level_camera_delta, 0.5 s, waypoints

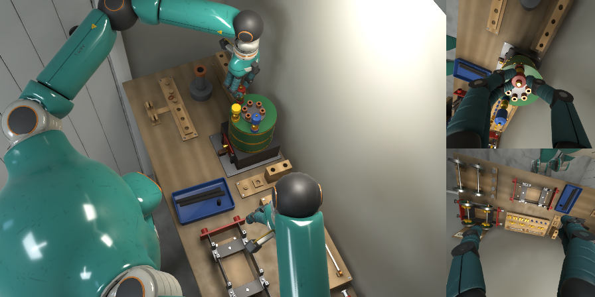R 124 872 274, 1 100 0, -61 1 80, 126, tips 0 -75 146, 12 74 147, -12 74 147. L 70 1025 759, -1 100 1, 74 0 67, 14, tips 0 16 146, 12 -15 147, -12 -17 147. Base. Camera 1277, 2 87 48, 100 -2 0

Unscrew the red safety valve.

R500501500500500501500i500500500m500500500 L499496500502363499486t500476488i500517493m500520492 B500500500
